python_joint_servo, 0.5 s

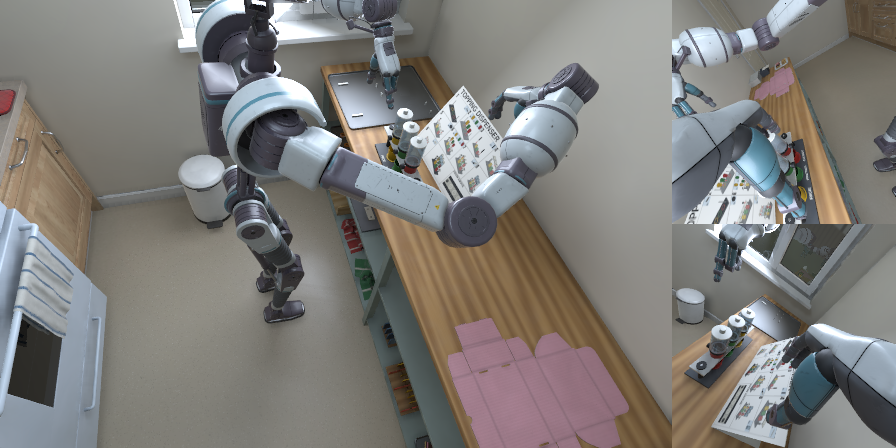R joints 82 44 -52 84 103 -90 -47, 716 -215 1241, 1 0 -100, 7 100 0, 84, tips 22 6 153, 30 110 155, 6 110 155. L joints 87 58 -70 132 101 -65 -13, 438 82 1204, 0 0 -100, -9 100 0, 85, tips 21 14 152, 22 -130 153, 8 -54 95. Torso joints 562. Base. Camera -142 -871 2012, 25 51 -83, 93 -35 7
right.servo_j([1.425, 0.760, -0.906, 1.457, 1.790, -1.567, -0.826])
right.gripper.move(0.084)
right.move_thumb(0.022, 0.006, 0.153)
right.move_index(0.030, 0.110, 0.155)
right.move_middle(0.006, 0.110, 0.155)
left.servo_j([1.526, 1.020, -1.223, 2.300, 1.761, -1.140, -0.225])
left.gripper.move(0.085)
left.move_thumb(0.021, 0.014, 0.152)
left.move_index(0.022, -0.130, 0.153)
left.move_middle(0.008, -0.054, 0.095)
torso.move(0.562)
base.move(0.000, 0.000, 0.000)

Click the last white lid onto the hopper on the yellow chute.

right.servo_j([1.425, 0.760, -0.906, 1.456, 1.790, -1.567, -0.828])
left.servo_j([1.506, 0.975, -1.251, 2.340, 1.598, -1.096, -0.198])
left.gripper.move(0.064)
left.move_thumb(0.021, -0.003, 0.153)
left.move_index(0.022, -0.118, 0.155)
left.move_middle(0.008, -0.054, 0.093)
